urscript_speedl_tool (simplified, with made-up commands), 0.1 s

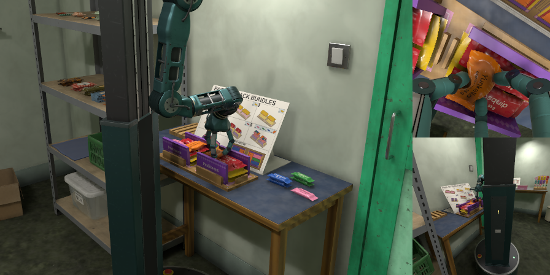R 47 639 1585, 0 100 0, 66 0 -75, 39, tips 0 -27 152, 25 14 152, -24 14 152. Base. Camera 730, 0 34 94, 100 -1 0

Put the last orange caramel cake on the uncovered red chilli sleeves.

speedl(in_tool([0.000, 0.000, 0.000, 0.00, 0.00, 0.00]), a=5)
rq_move(189)
set_thumb([0.000, 0.000, 0.000])
set_index([0.000, 0.000, 0.000])
set_middle([0.000, 0.000, 0.000])
set_base([0.000, 0.000, 0.00])
